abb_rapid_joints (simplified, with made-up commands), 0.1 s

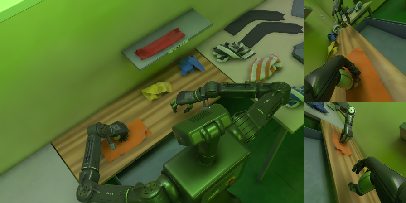R joints 20 73 -37 128 65 -39 3, 396 -208 889, 14 14 -98, 69 69 20, 34, tips 15 22 124, 24 71 125, 6 72 125, -10 40 66, -21 39 60. L joints 54 34 -64 82 92 -66 -57, 484 91 817, 0 -3 -100, 1 100 -3, 9, tips 15 -31 125, 24 -53 126, 6 -57 126, -10 -40 66, -22 -39 60. Torso joints 417. Base. Camera -325 439 2433, 46 -31 -83, -62 -79 -5
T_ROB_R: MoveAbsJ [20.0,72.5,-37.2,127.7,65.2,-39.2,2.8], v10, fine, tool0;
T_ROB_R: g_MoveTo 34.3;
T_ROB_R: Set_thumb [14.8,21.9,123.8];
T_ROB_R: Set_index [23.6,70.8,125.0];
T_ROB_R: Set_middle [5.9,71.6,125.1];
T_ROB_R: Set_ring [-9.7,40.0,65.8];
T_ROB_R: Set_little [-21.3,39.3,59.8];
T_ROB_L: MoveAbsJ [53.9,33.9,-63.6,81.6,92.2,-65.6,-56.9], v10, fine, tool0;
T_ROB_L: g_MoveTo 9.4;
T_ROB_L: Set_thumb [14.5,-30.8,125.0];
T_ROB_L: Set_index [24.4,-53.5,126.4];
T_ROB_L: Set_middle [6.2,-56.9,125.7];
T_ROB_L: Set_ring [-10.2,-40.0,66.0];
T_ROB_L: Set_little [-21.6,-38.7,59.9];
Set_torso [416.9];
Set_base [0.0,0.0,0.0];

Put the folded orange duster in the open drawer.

T_ROB_R: Set_thumb [14.8,22.0,123.8];
T_ROB_R: Set_ring [-9.8,40.3,65.5];
T_ROB_R: Set_little [-20.7,39.4,59.1];
T_ROB_L: MoveAbsJ [53.6,33.8,-63.6,81.4,92.4,-65.5,-57.2], v20, fine, tool0;
T_ROB_L: g_MoveTo 0.0;
T_ROB_L: Set_thumb [14.5,-38.3,124.0];
T_ROB_L: Set_index [23.4,-47.0,124.3];
T_ROB_L: Set_middle [6.2,-50.9,124.7];
T_ROB_L: Set_ring [-10.2,-40.0,65.9];
T_ROB_L: Set_little [-21.4,-38.6,59.9];
